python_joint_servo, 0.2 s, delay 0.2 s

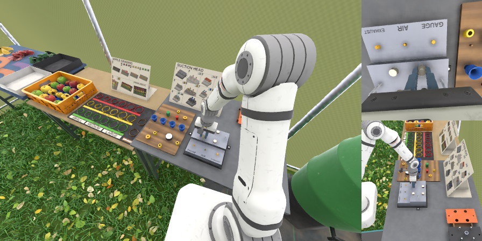R joints -24 28 124 0 28 31, 451 171 86, 0 0 -100, 12 99 0, 19. Torso joints 530. Base. Camera -2 173 737, 62 19 -77, 29 -96 0
arm.servo_j([-0.412, 0.482, 2.166, -0.003, 0.497, 0.538])
arm.gripper.move(0.019)
torso.move(0.530)
base.move(0.000, 0.000, 0.000)

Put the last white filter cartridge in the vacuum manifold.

arm.servo_j([-0.412, 0.499, 2.168, -0.003, 0.478, 0.538])
arm.gripper.move(0.000)
